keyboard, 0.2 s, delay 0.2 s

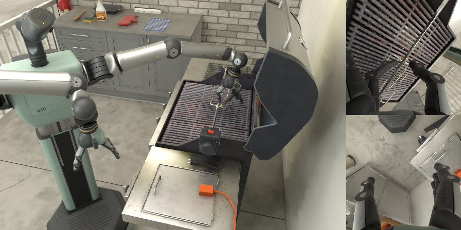R -285 762 725, 0 100 0, 86 0 51, 126, tips 0 -75 145, 23 74 147, 0 74 147, -23 74 147. L 264 862 1247, -26 96 -7, -93 -27 -26, 24, tips 0 21 145, 23 -102 129, 0 -20 146, -23 -100 131. Camera 1056, 0 61 79, 100 1 0

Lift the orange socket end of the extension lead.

L> d1 r5 s1 x1
